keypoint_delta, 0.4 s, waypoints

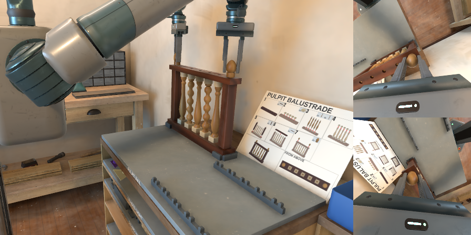R 206 127 1017, 0 100 0, -99 0 16, 36. L 8 128 1364, 0 100 -1, -19 1 98, 36. Base. Camera 497, 1 30 95, 100 -3 0

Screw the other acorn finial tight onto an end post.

R500500500511500499489500500 L500500501495501508502500489 B500500500
